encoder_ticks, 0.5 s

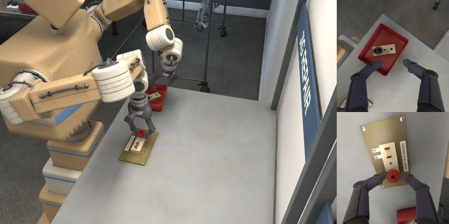R joints 112 -2 -105 107 -69 14 36, 306 -47 860, -1 0 -100, -96 29 0, 23, tips 0 -20 145, 0 20 146. L joints 128 -4 -129 95 -72 48 30, 330 188 921, -26 34 -91, 80 61 0, 47, tips 0 32 146, 0 -32 147. Torso joints 423. Base. Camera 597 -891 1699, -17 75 -64, 98 22 0
3323,2024,855,3265,1258,2211,2453,23,0,-20,145,0,20,146,3509,2008,585,3134,1230,2590,2385,47,0,32,146,0,-32,147,423,0,0,2048

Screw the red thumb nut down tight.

3326,2023,852,3265,1261,2212,3173,8,0,-2,138,0,-6,135,3508,2007,584,3133,1230,2590,2384,47,0,32,146,0,-32,146,423,0,0,2048
